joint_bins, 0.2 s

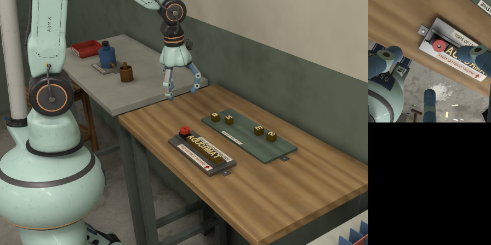R joints 15 -1 124 3 50 73, 331 -87 175, 0 0 -100, 1 -100 0, 75, tips 0 -46 146, 39 23 147, -39 23 146. Torso joints 269. Base. Camera -289 -1203 756, 43 76 -48, 85 -53 -8

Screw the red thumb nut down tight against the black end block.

done
